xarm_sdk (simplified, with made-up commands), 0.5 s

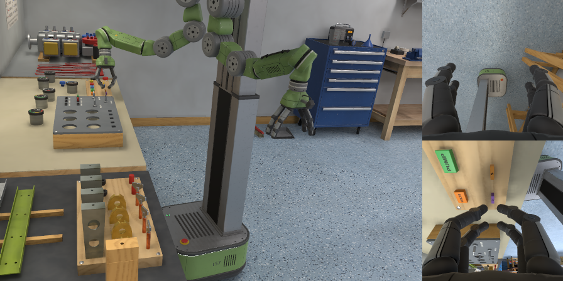R 437 -327 80, 4 34 -94, -99 13 0, 15, tips 18 -16 146, 18 16 146, -18 16 147, -18 -15 147. L 3 633 169, 0 0 -100, 100 -3 0, 126, tips 18 74 147, 18 -74 147, -18 -74 147, -18 74 147. Base. Camera 844 1714 647, -42 -83 -37, -91 41 9
right.set_servo_cartesian([437.2, -327.0, 80.3, 179.9, 20.0, -97.3])
right.set_gripper_position(104)
right.move_thumb(18.4, -15.8, 146.5)
right.move_index(18.4, 15.6, 146.4)
right.move_middle(-18.4, 15.7, 146.8)
right.move_ring(-18.4, -15.4, 146.6)
left.set_servo_cartesian([3.4, 632.6, 168.8, 179.9, -0.1, 88.5])
left.set_gripper_position(850)
left.move_thumb(18.4, 74.0, 146.6)
left.move_index(18.4, -74.1, 146.5)
left.move_middle(-18.4, -74.1, 146.5)
left.move_ring(-18.4, 74.1, 146.5)
base.move(0.0, 0.0, 0.0)

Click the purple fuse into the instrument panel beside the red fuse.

right.set_servo_cartesian([437.4, -326.0, 54.5, 179.9, 20.0, -97.8])
right.set_gripper_position(103)
right.move_thumb(18.4, -15.1, 146.4)
right.move_index(18.4, 15.9, 146.5)
right.move_middle(-18.4, 15.3, 146.2)
right.move_ring(-18.4, -15.3, 146.0)
left.set_servo_cartesian([3.4, 632.7, 168.7, 179.9, -0.1, 88.5])
